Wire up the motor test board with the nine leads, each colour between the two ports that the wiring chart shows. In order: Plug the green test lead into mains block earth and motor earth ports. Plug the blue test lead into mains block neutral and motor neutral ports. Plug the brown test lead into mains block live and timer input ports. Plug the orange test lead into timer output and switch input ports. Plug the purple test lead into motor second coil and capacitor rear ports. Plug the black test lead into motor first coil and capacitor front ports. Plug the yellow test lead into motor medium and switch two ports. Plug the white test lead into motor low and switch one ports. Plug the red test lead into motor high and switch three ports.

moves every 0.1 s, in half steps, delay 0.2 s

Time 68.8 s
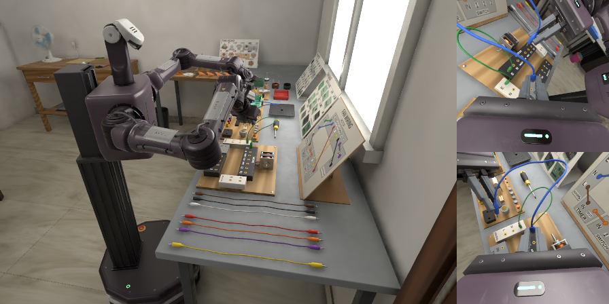C530 R524620514536571560586500449010e481589403 L514621539497561421412461473010e435569612

R494554497e493524489 L495552494520500458500
R496558498 L494554496517498463500
R496554498 L496554498512498477500
R496546500 L498548500
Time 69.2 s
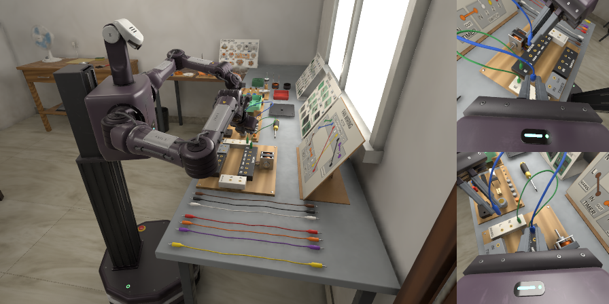C530 R523632514535571561586500450010e479594401 L512632537519570431405496470010e428572617

R498526500 L498528500500500498500
R500508498
hold
hold
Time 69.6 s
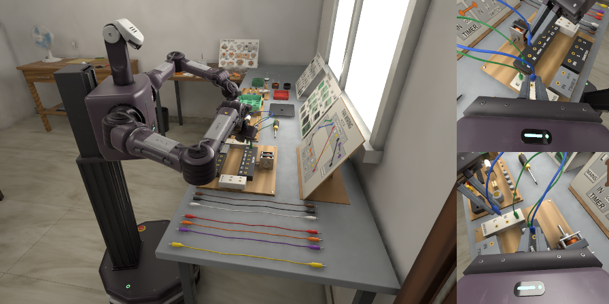C530 R523639514535571561586500450010e479598400 L512639538522570432405500469010e428574617

hold
hold
L500498498
L502498498
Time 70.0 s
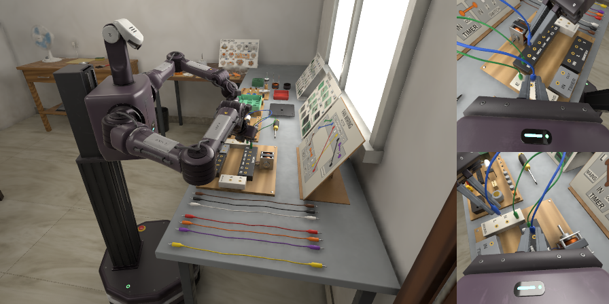C530 R523639514535571561586500450010e479598400 L512639538522570432405500469010e428574617

hold
hold
hold
hold
